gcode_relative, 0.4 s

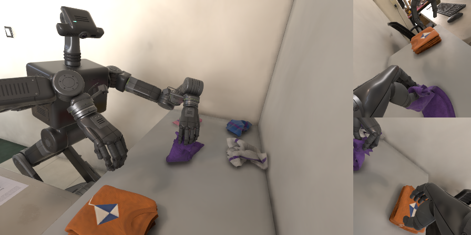R 478 -231 963, 0 0 -100, 100 8 0, 50, tips 15 14 124, 21 79 125, 4 79 125, -12 79 122, -28 81 110. L 582 47 921, 0 0 -100, -38 92 0, 3, tips 16 -30 125, 25 -47 125, 3 -49 127, -12 -47 122, -28 -49 109. Base. Camera 827 -562 1304, -38 83 -40, 89 45 9

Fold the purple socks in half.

T1 G91 G1 X0.0 Y0.0 Z0.0 A0.0 B0.0 C0.0 S49.6
T2 G91 G1 X-5.1 Y21.9 Z2.0 A0.1 B-0.1 C-5.5 S0.0
